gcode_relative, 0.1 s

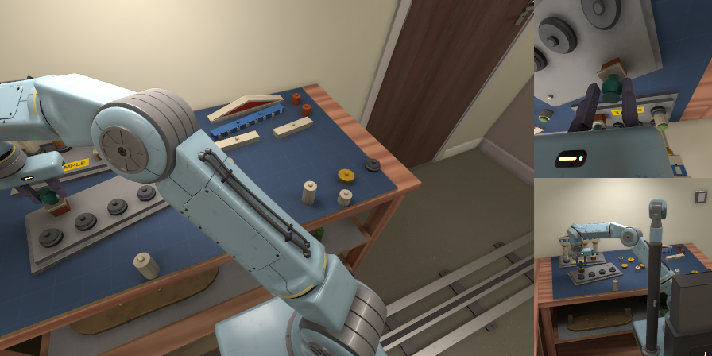R 485 461 84, 0 0 -100, 0 100 0, 34. Base. Camera 12 154 505, 61 -25 -75, -39 -92 0

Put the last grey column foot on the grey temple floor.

G91 G1 X0.2 Y0.5 Z2.0
